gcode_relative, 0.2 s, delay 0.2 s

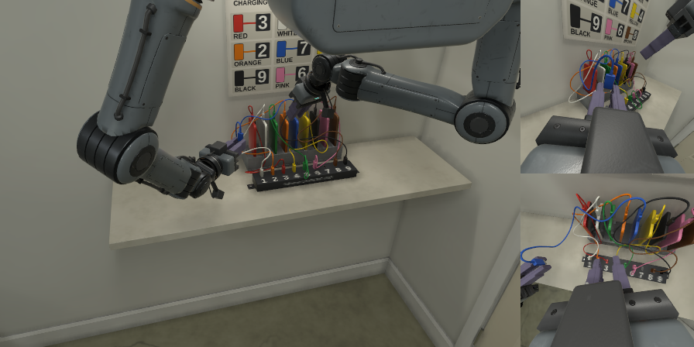R 426 -49 1024, 53 19 -83, 34 -94 1, 21. L 397 127 961, 71 -71 0, -71 -71 0, 15. Base. Camera -553 337 1514, 80 -23 -56, -27 -96 1

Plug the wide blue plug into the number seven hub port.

T1 G91 G1 X-10.6 Y43.9 Z4.0 A-0.4 B1.2 C7.0 S21.4
T2 G91 G1 X0.0 Y0.0 Z0.0 A0.0 B0.0 C0.0 S0.0
